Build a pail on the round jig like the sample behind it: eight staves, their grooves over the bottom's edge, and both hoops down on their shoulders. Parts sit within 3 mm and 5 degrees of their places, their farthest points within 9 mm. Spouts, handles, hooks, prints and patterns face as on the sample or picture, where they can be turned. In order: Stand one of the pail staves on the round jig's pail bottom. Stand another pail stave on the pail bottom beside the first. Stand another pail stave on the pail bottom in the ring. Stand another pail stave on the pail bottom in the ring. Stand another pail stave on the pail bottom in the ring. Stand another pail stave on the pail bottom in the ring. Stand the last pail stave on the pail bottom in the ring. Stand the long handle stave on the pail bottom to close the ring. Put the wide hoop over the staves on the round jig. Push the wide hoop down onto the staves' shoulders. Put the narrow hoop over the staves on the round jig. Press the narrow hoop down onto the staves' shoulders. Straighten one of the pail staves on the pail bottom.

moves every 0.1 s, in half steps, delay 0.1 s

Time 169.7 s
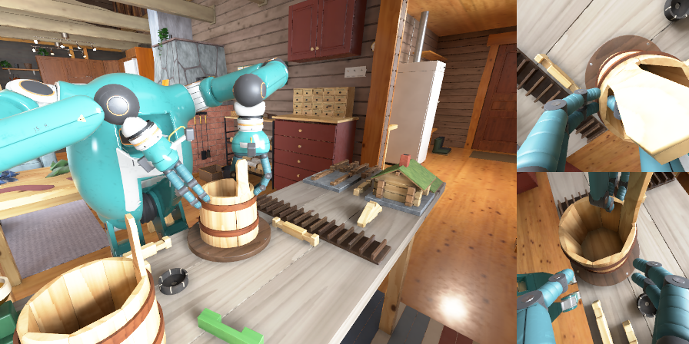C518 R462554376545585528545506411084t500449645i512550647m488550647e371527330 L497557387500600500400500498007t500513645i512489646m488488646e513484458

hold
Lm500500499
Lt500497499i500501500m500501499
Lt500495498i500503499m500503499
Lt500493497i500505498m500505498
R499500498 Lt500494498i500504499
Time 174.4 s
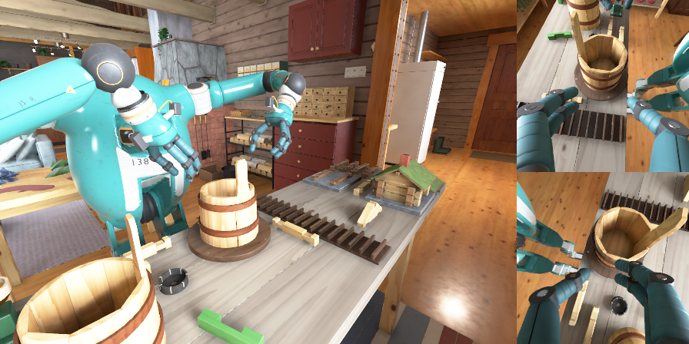C518 R457541374524588542590495457034t500473646i512525647m488524647e376519330 L506539418459577451423500564070t500544646i512457647m488457646e514487519

R522520531487464506500t500501500i500499500m500499500
R521528534487466506500m500502501
R518534534489468505500
R514528527491476504500
R509518516495486503500i500501500
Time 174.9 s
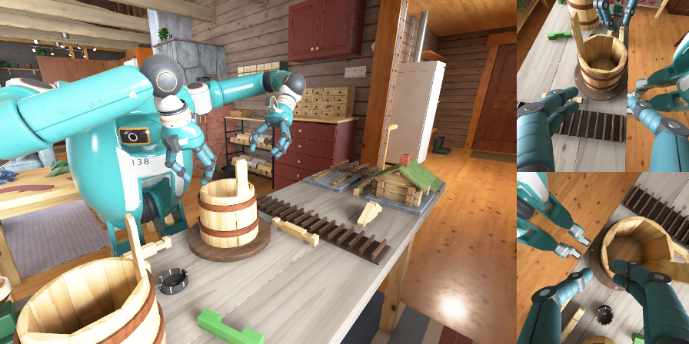C518 R462548383506593536599498489029t500476645i512522647m488522647e392517336 L506539418459577451423500564070t500544646i512457647m488457646e514487519

R504510509498492501500
R502508506498496501500
hold
hold
hold
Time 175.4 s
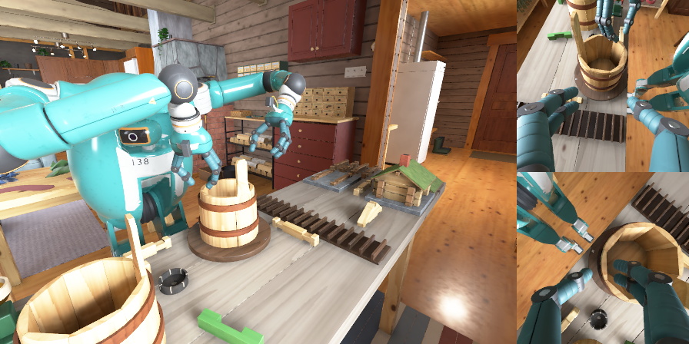C518 R463551386501594534600500496030t500476645i512523647m488523647e396518338 L506539418459577451423500564070t500544646i512457647m488457646e514487519

R502510506500498500500t500502499i500498499m500498499
R505520511498498501500t500507498i500494498m500494498
R504524512t500501500i500499500m500498500
R501520509t500506499i500495499m500495499
R499518506t500500501i500499501m500499501
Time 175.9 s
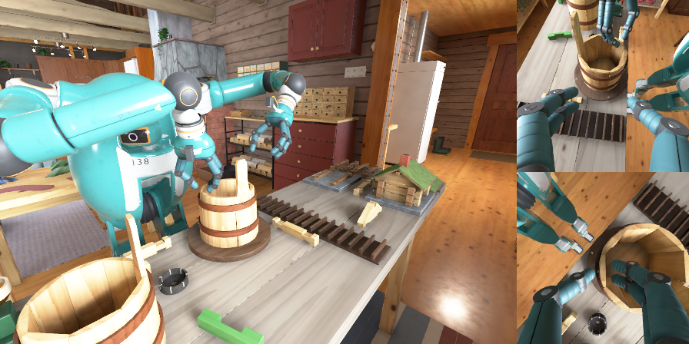C518 R464555387501594533600500497023t500480644i512520646m488520646e397519339 L506539418459577451423500564070t500544646i512457647m488457646e514487519

R501512504t500502500i500499500m500498500
R499508503t500508497i500494498m500493498
Rt500503501i500496501m500496501
R500502500t500502501m500497501
Rt500500502i500498501m500498501
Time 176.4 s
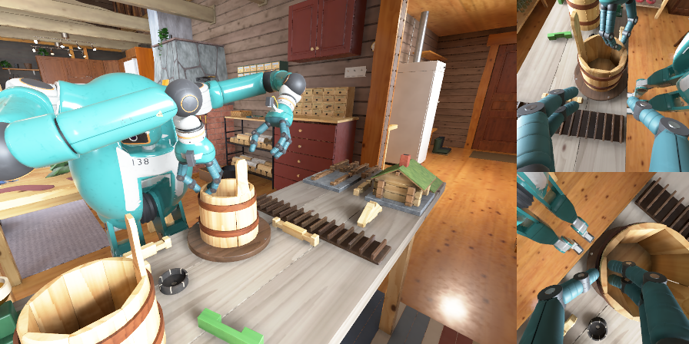C518 R464557388501594533600500497012t500485644i512515646m488514646e397521340 L506539418459577451423500564070t500544646i512457647m488457646e514487519

Rt500503501i500495500m500495500
Rt500504501i500495500m500495500
Rt500505500i500495500m500495500
R502498499498498501500t500505498i500497499m500496499
R501500497t500513493i500491495m500491495
Rt500520489i500485492m500485492
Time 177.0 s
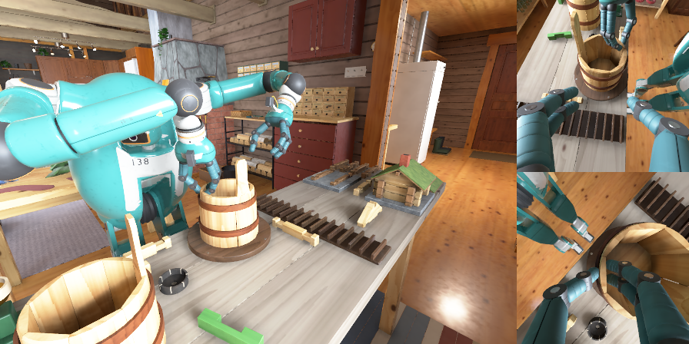C518 R464557388500594533600500498007t500487646i512512647m488511647e397521340 L506539418459577451423500564070t500544646i512457647m488457646e514487519

R499500498499500498500t500520489i500485493m500484492
Rt500520490i500484494
R500498500i500485493m500484493
hold
hold
